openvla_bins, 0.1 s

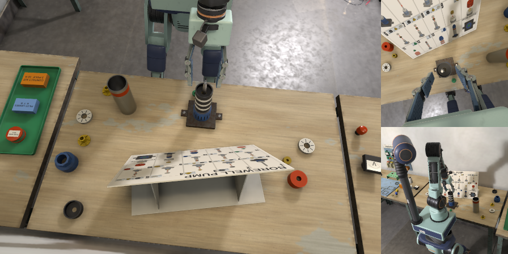R 39 -134 692, -3 64 77, -100 -7 1, 67. Base. Camera 784, 1 -40 -92

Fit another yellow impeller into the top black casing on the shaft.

128 120 123 129 128 128 124 128 128 128
